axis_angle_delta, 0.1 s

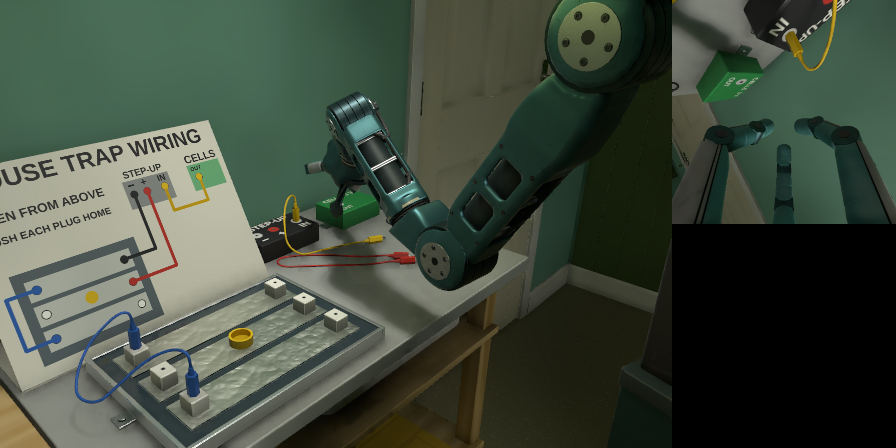R 648 5 159, 92 -13 -36, 38 49 79, 29, tips 0 -23 152, 20 12 152, -20 12 152. Camera -305 535 510, 80 -46 -40, -50 -87 0

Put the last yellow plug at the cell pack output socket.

position: -0.4 -0.5 -0.1; rotation: 0.49 -0.43 -0.76 15.4; gripper: 3.0; thumb: 0.0 0.1 -0.1; index: 0.1 0.1 0.0; middle: 0.0 0.0 0.0
